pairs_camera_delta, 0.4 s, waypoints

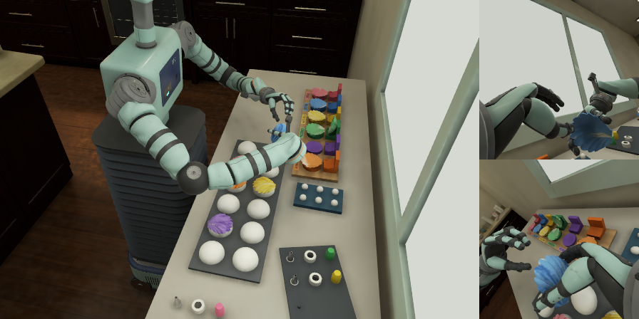R 141 -85 1265, -49 -33 80, 80 18 57, 72, tips 13 -8 104, 18 77 105, 3 76 105. L 146 -152 1272, 16 89 -42, -64 42 65, 34, tips 12 -16 105, 18 -63 106, 4 -62 105. Base. Camera 1811, -1 -75 -66

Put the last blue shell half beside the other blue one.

R: position x=-1 y=+2 z=+0 rotation rx=+0.1 ry=+0.4 rz=+0.0 grip=-15 thumb thumb_x=+0 thumb_y=+5 thumb_z=+1 index index_x=+0 index_y=-4 index_z=+0 middle middle_x=+0 middle_y=-2 middle_z=+0 | L: position x=+1 y=+1 z=-2 rotation rx=+0.1 ry=+0.0 rz=-0.1 grip=+1 thumb thumb_x=+0 thumb_y=+0 thumb_z=+0 index index_x=+0 index_y=+0 index_z=+0 middle middle_x=+0 middle_y=+0 middle_z=+0 | base forward=+0 left=+0 turn_left=+0.0
